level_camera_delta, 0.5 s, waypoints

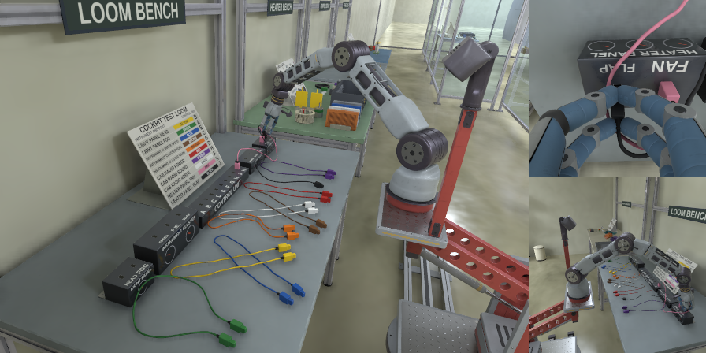R 32 579 1695, -27 96 10, -33 0 -94, 0, tips 18 -5 146, 18 6 145, -18 9 147, -18 -9 147. Base. Camera 679, 2 44 90, 100 -4 0

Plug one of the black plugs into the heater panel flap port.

R516503495500500500500t500510495i500485493m500482492r500518492
